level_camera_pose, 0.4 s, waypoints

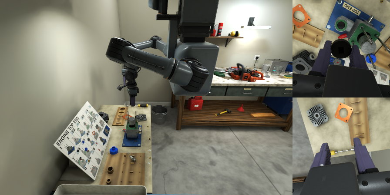R -154 470 1161, 0 97 -26, -100 1 2, 46. L -98 523 923, 0 100 0, 27 -1 -96, 37. Base. Camera 772, 0 46 89, 100 0 0
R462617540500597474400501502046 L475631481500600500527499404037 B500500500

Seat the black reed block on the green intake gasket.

L475652481500600500483500401031
